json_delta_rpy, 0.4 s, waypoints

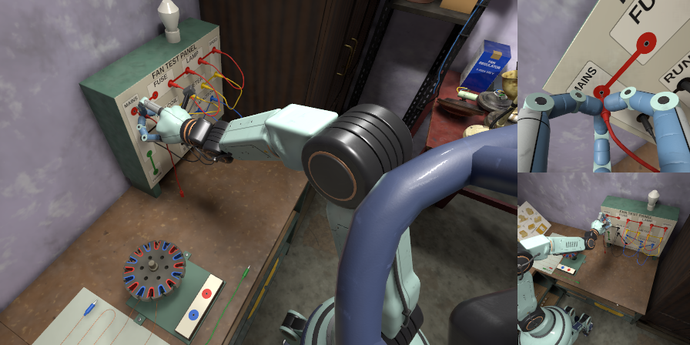R 651 -150 365, 99 -3 -12, -13 -16 -98, 6, tips 0 -10 129, 11 3 132, -11 3 132. Base. Camera 140 236 852, 26 -58 -77, -88 -46 5

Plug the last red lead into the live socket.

{"arm": {"position": {"x": 9.8, "y": -0.3, "z": 0.0}, "grip": 0.00, "thumb": {"thumb_x": 0.0, "thumb_y": 3.7, "thumb_z": -1.8}, "index": {"index_x": -13.9, "index_y": -4.9, "index_z": -9.8}, "middle": {"middle_x": 13.9, "middle_y": -4.9, "middle_z": -9.8}}, "base": {"forward": 0.1, "left": 0.0, "turn_left": 0.0}}
